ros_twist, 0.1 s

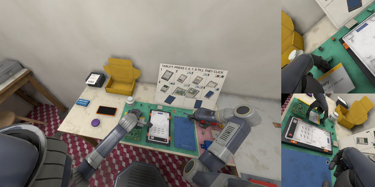R 412 -251 107, 0 0 -100, 43 90 0, 14, tips 17 26 106, 17 67 107, 6 43 74, -10 40 66, -22 39 59. L 412 94 17, 0 0 -100, -100 0 0, 74, tips 15 -2 124, 24 -91 126, 7 -91 125, -10 -40 66, -21 -39 60. Base. Camera 107 13 697, 62 11 -78, 18 -98 0

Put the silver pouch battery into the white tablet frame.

right_twist: {linear: {x: 0.000, y: 0.000, z: 0.000}, angular: {x: 0.00, y: 0.00, z: 0.00}}
right_gripper: {position: 0.014}
right_thumb: {thumb_x: 0.000, thumb_y: 0.000, thumb_z: 0.000}
right_index: {index_x: 0.000, index_y: 0.000, index_z: 0.000}
right_middle: {middle_x: 0.000, middle_y: 0.000, middle_z: 0.000}
right_ring: {ring_x: 0.000, ring_y: 0.000, ring_z: 0.000}
right_little: {little_x: 0.000, little_y: 0.000, little_z: 0.000}
left_twist: {linear: {x: 0.000, y: 0.000, z: 0.000}, angular: {x: 0.00, y: 0.00, z: 0.00}}
left_gripper: {position: 0.065}
left_thumb: {thumb_x: 0.000, thumb_y: -0.010, thumb_z: 0.000}
left_index: {index_x: 0.000, index_y: 0.000, index_z: 0.000}
left_middle: {middle_x: 0.000, middle_y: 0.010, middle_z: 0.000}
left_ring: {ring_x: 0.000, ring_y: 0.000, ring_z: 0.000}
left_little: {little_x: 0.000, little_y: 0.000, little_z: 0.000}
cmd_vel: {linear: {x: 0.000, y: 0.000}, angular: {z: 0.00}}
